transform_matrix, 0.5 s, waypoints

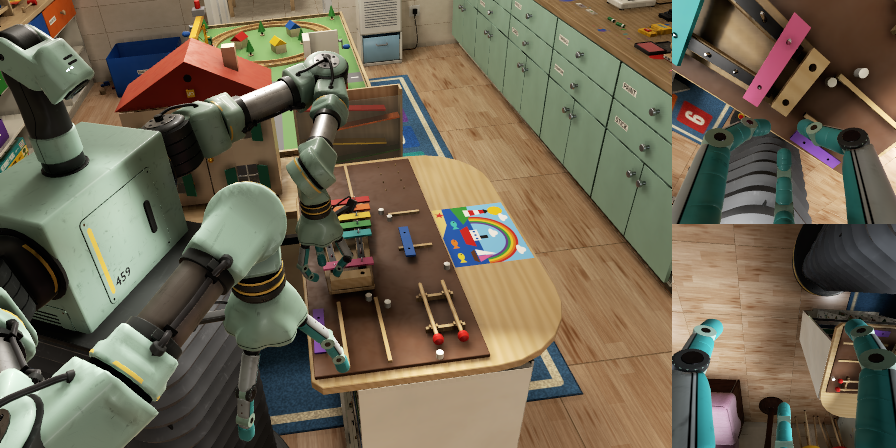R 428 -148 298, 0 0 -100, 0 100 0, 142, tips 0 -82 147, 71 41 147, -71 41 147. L 303 278 89, 1 3 -100, 100 5 1, 36, tips 0 26 147, 23 -13 147, -23 -13 147. Base. Camera 701 -541 863, -33 74 -59, 93 35 -7
right matrix: -1.000 0.000 -0.003 0.428 0.000 1.000 -0.002 -0.148 0.003 -0.002 -1.000 0.298; gripper: 0.142; thumb: 0.000 -0.082 0.147; index: 0.071 0.041 0.147; middle: -0.071 0.041 0.147
left matrix: -0.053 0.999 0.006 0.303 0.998 0.053 0.027 0.278 0.027 0.008 -1.000 0.089; gripper: 0.036; thumb: 0.000 0.026 0.147; index: 0.023 -0.013 0.147; middle: -0.023 -0.013 0.147
base: 0.000 0.000 0.000

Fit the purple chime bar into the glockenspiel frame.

right matrix: -1.000 0.000 -0.002 0.427 0.000 1.000 -0.003 -0.148 0.002 -0.003 -1.000 0.298
left matrix: -0.411 0.912 -0.004 0.317 0.912 0.411 0.005 0.174 0.006 -0.001 -1.000 0.046; index: 0.022 -0.012 0.147; middle: -0.022 -0.013 0.147
